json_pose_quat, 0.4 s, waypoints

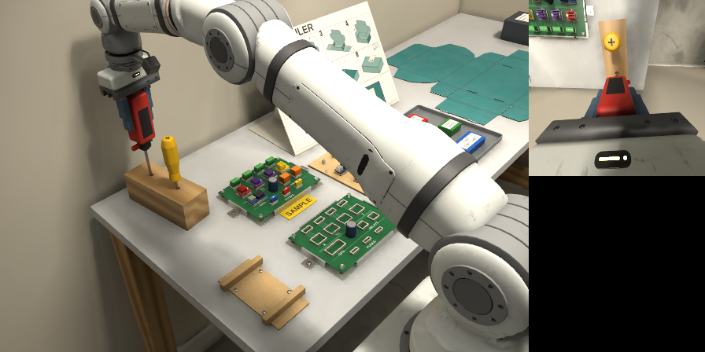R 808 -24 206, 0 0 -100, -12 99 0, 42. Base. Camera -37 409 715, 59 -55 -59, -70 -71 -4
{"arm": {"position": [0.808, -0.024, 0.206], "rotation": [0.002, -0.062, 0.998, 0.000], "gripper": 0.042}, "base": [0.000, 0.000, 0.000]}

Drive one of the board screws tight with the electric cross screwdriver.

{"arm": {"position": [0.794, -0.054, 0.233], "gripper": 0.032}}
